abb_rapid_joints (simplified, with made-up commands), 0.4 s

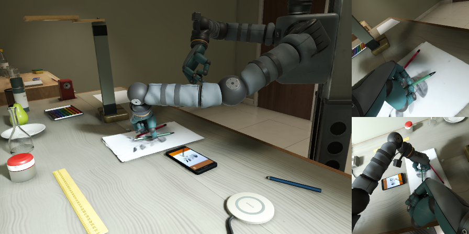R joints 96 11 -85 94 -84 63 -93, 362 164 194, -55 47 -69, 83 27 -49, 0, tips 21 44 81, 18 48 125, 6 44 74, -10 40 66, -22 39 60. L joints 57 30 -32 44 81 -85 -59, 530 218 9, -19 -11 -98, -49 87 0, 0, tips 18 -37 107, 19 -53 108, 7 -45 63, -10 -43 56, -22 -42 51. Torso joints 628. Camera 277 1013 363, 20 -93 -32, -98 -20 -4
T_ROB_R: MoveAbsJ [95.8,11.5,-85.4,94.3,-84.0,62.5,-93.2], v10, fine, tool0;
T_ROB_R: g_MoveTo 0.0;
T_ROB_R: Set_thumb [20.8,43.8,80.6];
T_ROB_R: Set_index [17.5,48.3,124.7];
T_ROB_R: Set_middle [5.9,43.7,74.4];
T_ROB_R: Set_ring [-9.8,40.2,66.5];
T_ROB_R: Set_little [-22.2,38.6,59.7];
T_ROB_L: MoveAbsJ [56.7,30.0,-31.8,43.8,80.5,-85.2,-59.4], v10, fine, tool0;
T_ROB_L: g_MoveTo 0.0;
T_ROB_L: Set_thumb [18.2,-36.9,106.5];
T_ROB_L: Set_index [18.9,-52.9,108.3];
T_ROB_L: Set_middle [6.5,-44.7,62.8];
T_ROB_L: Set_ring [-9.9,-42.9,56.2];
T_ROB_L: Set_little [-21.6,-42.1,51.1];
Set_torso [628.1];

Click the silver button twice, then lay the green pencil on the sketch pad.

T_ROB_R: Set_thumb [21.4,43.7,79.8];
T_ROB_R: Set_index [17.5,48.0,124.9];
T_ROB_R: Set_middle [5.7,43.5,74.4];
T_ROB_R: Set_ring [-9.8,40.2,66.4];
T_ROB_R: Set_little [-22.2,38.6,59.6];
T_ROB_L: MoveAbsJ [56.4,29.5,-31.8,42.4,80.3,-84.3,-60.9], v30, fine, tool0;
T_ROB_L: g_MoveTo 0.1;
T_ROB_L: Set_thumb [20.9,-59.9,90.3];
T_ROB_L: Set_index [24.9,-30.9,87.3];
T_ROB_L: Set_middle [6.5,-44.7,63.6];
T_ROB_L: Set_ring [-10.7,-43.7,55.4];
T_ROB_L: Set_little [-21.2,-42.1,51.0];
